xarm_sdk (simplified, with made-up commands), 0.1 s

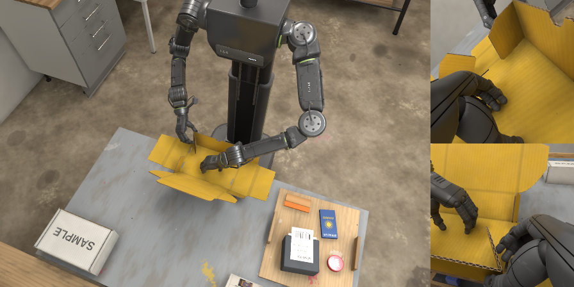R 368 -108 913, 7 64 -77, 99 -11 0, 28, tips 12 16 105, 17 58 105, 3 55 105, -10 56 102, -23 55 92. L 455 15 875, 1 0 -100, -9 100 0, 45, tips 13 -10 105, 18 -68 105, 3 -66 105, -11 -68 102, -23 -70 92. Base. Camera 1042 275 2109, -49 -20 -85, -37 93 -1
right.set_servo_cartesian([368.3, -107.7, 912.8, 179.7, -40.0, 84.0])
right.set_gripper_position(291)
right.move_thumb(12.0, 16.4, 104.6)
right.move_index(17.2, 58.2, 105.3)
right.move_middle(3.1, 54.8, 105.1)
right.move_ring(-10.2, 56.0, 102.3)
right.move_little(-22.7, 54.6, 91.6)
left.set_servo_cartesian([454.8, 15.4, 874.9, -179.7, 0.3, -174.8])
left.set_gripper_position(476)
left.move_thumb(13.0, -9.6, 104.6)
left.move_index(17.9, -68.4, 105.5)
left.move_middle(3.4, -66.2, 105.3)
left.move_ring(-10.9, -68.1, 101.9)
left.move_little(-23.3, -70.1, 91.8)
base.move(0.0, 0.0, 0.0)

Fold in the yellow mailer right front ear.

right.set_servo_cartesian([368.4, -102.0, 911.4, 179.8, -40.0, 83.9])
right.set_gripper_position(279)
right.move_thumb(12.4, 16.1, 104.4)
right.move_index(17.3, 60.0, 105.3)
right.move_middle(3.1, 49.8, 105.1)
right.move_ring(-10.2, 51.0, 102.3)
right.move_little(-22.7, 50.1, 91.6)
left.set_servo_cartesian([453.1, 18.5, 864.6, -180.4, -0.1, -174.9])
left.set_gripper_position(319)
left.move_thumb(12.0, -16.0, 104.5)
left.move_index(18.0, -62.9, 105.3)
left.move_middle(3.4, -65.7, 106.3)
left.move_ring(-10.9, -67.9, 101.9)
left.move_little(-23.2, -70.4, 91.8)
base.move(0.0, -0.1, 0.0)
